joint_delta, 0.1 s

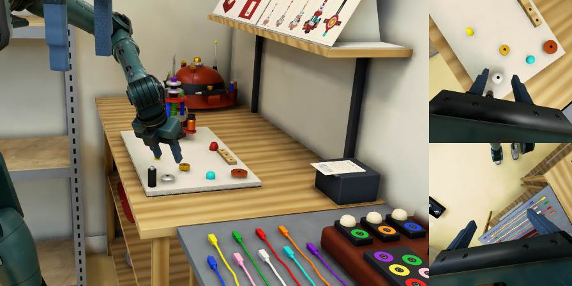R joints 116 46 -93 114 -67 97 -111, 381 -169 1176, 0 0 -100, 0 100 0, 110. L joints 35 65 -73 120 31 -94 -45, 332 373 844, 13 48 -86, 96 -27 0, 50. Torso joints 468. Base. Camera 659 -739 1273, -18 93 -32, 98 20 4

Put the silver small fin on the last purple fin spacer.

L498499499497498503500500 B500500500
